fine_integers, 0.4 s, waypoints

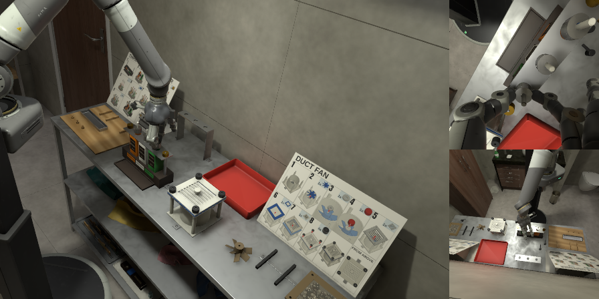R 339 -416 182, 0 0 -100, 99 -11 0, 24, tips 0 -26 175, 30 111 168, 0 22 177, -30 108 170. Base. Camera -779 -708 978, 82 2 -57, 11 -99 13
33945,-41612,18184,23400,20945,9,2429,0,-2572,17542,3034,11115,16781,0,2187,17744,-3035,10784,17008,0,0,0

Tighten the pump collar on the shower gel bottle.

33910,-41647,18202,29983,9335,16,961,0,-227,16589,3034,9879,17436,0,-983,16283,-3034,10007,17393,4,-1,1
